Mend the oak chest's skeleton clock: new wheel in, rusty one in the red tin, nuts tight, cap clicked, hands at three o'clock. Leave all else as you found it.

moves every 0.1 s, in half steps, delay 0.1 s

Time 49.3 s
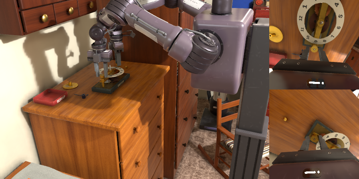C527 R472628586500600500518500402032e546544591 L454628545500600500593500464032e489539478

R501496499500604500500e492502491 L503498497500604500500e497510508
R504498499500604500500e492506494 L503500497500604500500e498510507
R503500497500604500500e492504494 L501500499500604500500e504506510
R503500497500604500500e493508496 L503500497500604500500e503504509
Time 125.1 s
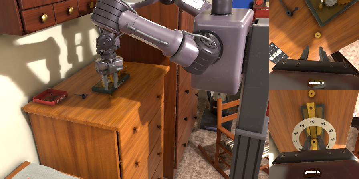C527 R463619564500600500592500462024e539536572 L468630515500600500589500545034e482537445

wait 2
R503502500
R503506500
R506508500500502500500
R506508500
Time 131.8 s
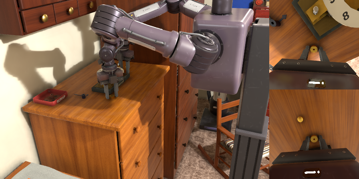C527 R479647602500600500585500447033e551552599 L467647525500600500589500545034e479545457

hold
L500498497
R502496496
hold
R501498499
hold
R504500499500500500477 L501498499500500500475
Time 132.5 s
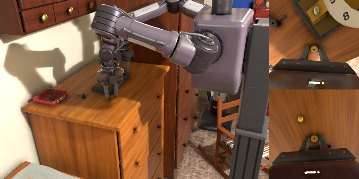C527 R479647602500600500585500447033e550551599 L466647524500600500589500545034e479545457

R503498497
hold
hold
hold
hold
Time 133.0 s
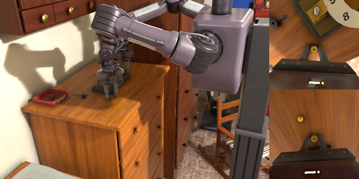C527 R479646602501600500585500447024e550551599 L466647525500600500589500545025e479545457

hold
hold
R503484497 L503482497
R503468497501498501500 L501466499
R502450493501492501500 L501452501500498500500
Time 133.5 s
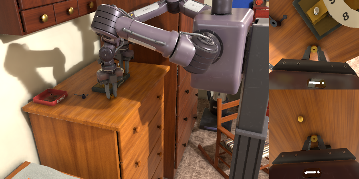C527 R479646602500600500585500447023e551551599 L466645525500600500589500545023e479545457

R499438487500486500500 L500442503500492500500
R494422481500476500500 L492434515500478500500e515474516
R491416473500466500500 L480432532500464500500e517478536
R487430463499450499500 L471434551500444500500e518490557
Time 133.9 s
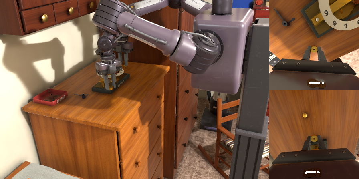C527 R478632599500600500590501457023e552544597 L465633526500600500585500552023e481540456

R480452455499438499500 L464440564500428500500e524492576
R479474451500432500500 L464462567500426500500e528500586
R480492453500434500500 L467484558500434500500e524516579
R488508467500454500500 L482504536501456501500
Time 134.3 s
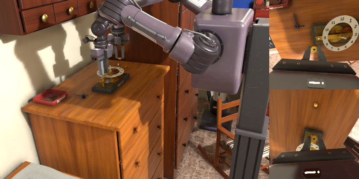C527 R474621590500600500600500500023e549536589 L458621539501600500551500586023e486537471

R494512481500478500500 L492514515501480501500
R502510490500492500500 L497510503501494501500
hold
hold
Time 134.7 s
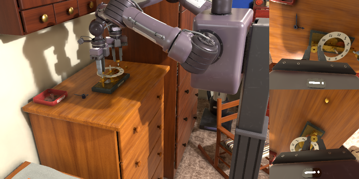C527 R472623586500600500597500523023e547536586 L454623545500600500531500595023e487541477

hold
L503500497
hold
hold
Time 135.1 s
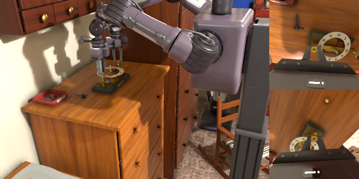C527 R472623586500600500597500523023e547536586 L454623545500600500531500595023e487541477

L504500496
L504500496
hold
hold
R503500500 L503502497
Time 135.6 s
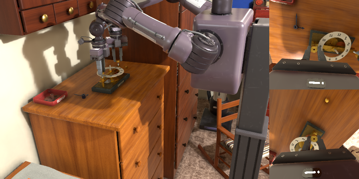C527 R472623586500600500597500523023e547536586 L454624545500600500532500595023e487541477

R503504500 L503506497
R503506500 L503508497
R504508499 L500510497
R504508499501500501500 L500510497
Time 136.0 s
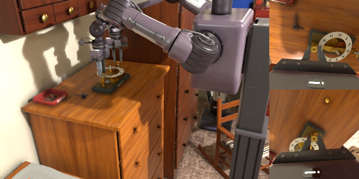C527 R472624586500600500597500523023e547537586 L455625545500600500532500595023e487541477

R503508497 L503510497
R503508497 L502512496
R501510499 L502510496
R501510499 L502508496
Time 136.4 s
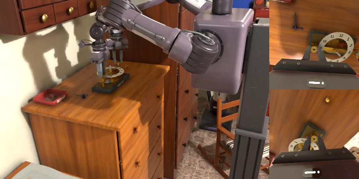C527 R472626586500600500597500523023e547537587 L454627545500600501532499595023e486543477

R503508500
hold
R503502500
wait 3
R503502500500508500500 L502502496497506500500
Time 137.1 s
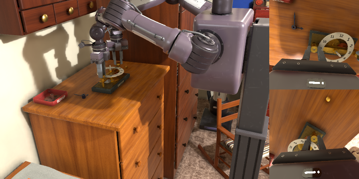C527 R472628586500600500597500523023e547538587 L455628545500600501532499595023e486543477

R503502500500544500500 L502502496499542501500
R503502500500582500500 L502502496499582501500
R503502500500600500500 L502502496499602501500e518480513
R501502501500604500500 L502502496499604501500
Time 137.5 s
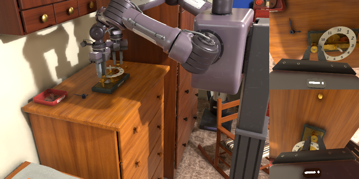C527 R472628586500600500600500491023e546540589 L455628545500600501559500581023e487542477

R501502501500606500500e492516500 L500502494499604501500e508494512
R501502501500606500500e493508498 L500502494499606501500e503504509
R501502501500606500500e494506497 L500502494499606501500e500506508
R501502501500606500500e494504497 L500502494499604501500e501506507
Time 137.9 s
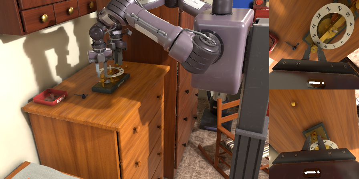C527 R472628586500600500565500424023e546543590 L455628545500600501599500515023e489539478

R501502501501606501500 L500502494499604501500e503504509
R501502501501606501500e494506497 L500502494499606501500e503504509
R501502501500604500500e495498491 L500502494499606501500e501504507
R501502501500604500500 L500502494499604501500e501504507
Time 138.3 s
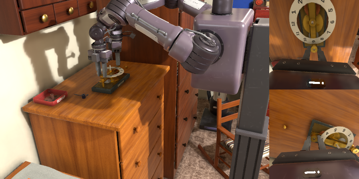C527 R472628586500600500491500400023e546543590 L455628545500600500581500441023e489539478

R501502501501606501500e493506496 L500502494499604501500e500508506
R501502501501606501500e493502493 L500502494500604500500e498506504
R501502501500606500500e495504494 L500502494500604500500e501504504
R501502501500606500500e493506496 L500502494500604503500e500504506
